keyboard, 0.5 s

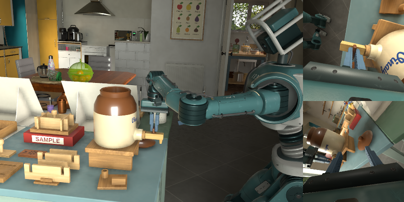R 162 437 1342, -96 24 -12, 9 71 70, 65. L 26 407 1123, 0 100 -3, -99 0 13, 8. Camera 569, 1 25 97, 100 -4 0

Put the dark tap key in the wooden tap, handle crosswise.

L> z13
